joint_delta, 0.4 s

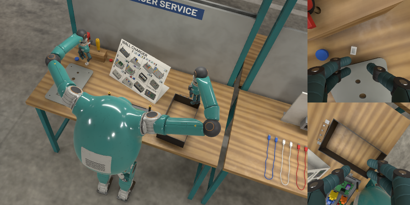R joints 77 114 -41 118 -58 104 1, 289 -405 322, 0 1 -100, -85 -53 -1, 30, tips 0 -24 146, 12 23 147, -12 23 146. L joints 70 69 -56 70 -93 89 -95, 536 431 88, 0 -1 -100, -35 -94 1, 29, tips 0 24 146, 12 -22 146, -12 -22 147. Torso joints 480. Base. Camera -812 -406 1737, 57 12 -81, 31 -95 8

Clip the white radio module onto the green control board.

R500500500500500500500499t500500500i500500500m500499500 L497450485419477463401499t500499500i500499501m500500500 B500500500
